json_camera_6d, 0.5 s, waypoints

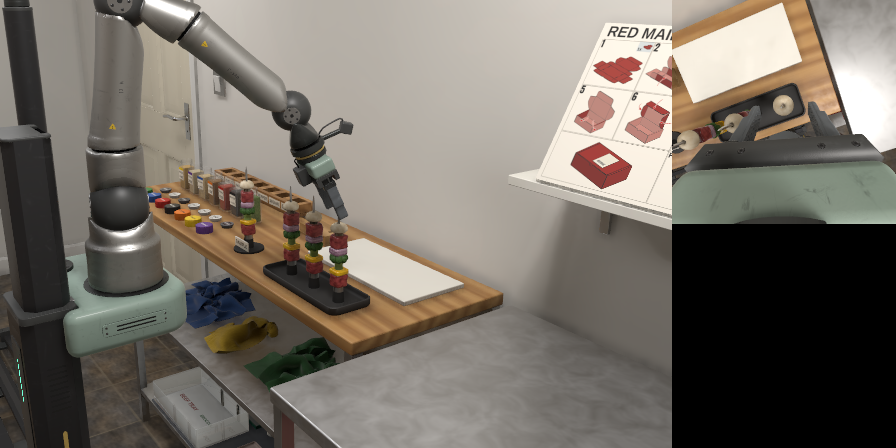R -2 -34 1493, 38 83 41, 34 29 -89, 68. Base. Camera 1532, 0 -95 -31
{"arm": {"position": [-0.002, -0.034, 1.493], "rotation": [0.863, -0.477, 0.167, 0.336, 0.294, -0.895], "gripper": 0.068}, "base": [0.000, 0.000, 0.000]}

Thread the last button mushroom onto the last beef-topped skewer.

{"arm": {"position": [-0.011, -0.100, 1.469], "rotation": [0.862, -0.477, 0.171, 0.342, 0.298, -0.891], "gripper": 0.068}, "base": [0.000, 0.000, 0.000]}
